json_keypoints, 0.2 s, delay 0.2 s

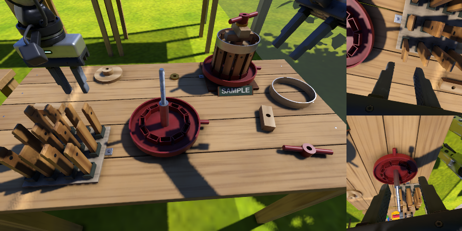R 457 -280 289, -12 51 -85, -97 -22 0, 46. L 451 217 203, 0 0 -100, 0 100 0, 32. Base. Head -3 49. Camera 118 -5 467, 65 -4 -76, -6 -100 0
{"right": {"points": [471.1, -341.4, 390.8, 488.9, -272.5, 288.7, 424.6, -287.2, 288.9]}, "left": {"points": [450.7, 216.8, 323.4, 450.8, 243.0, 203.4, 450.8, 191.0, 203.3]}, "base": [0.0, 0.0, 0.000], "head": [-0.060, 0.857]}

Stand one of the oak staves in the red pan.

{"right": {"points": [471.2, -341.2, 390.9, 488.9, -272.3, 288.8, 424.6, -287.0, 289.0]}, "left": {"points": [447.5, 216.8, 291.7, 447.6, 242.7, 171.7, 447.6, 190.7, 171.7]}, "base": [0.2, 0.0, 0.000], "head": [-0.062, 0.856]}
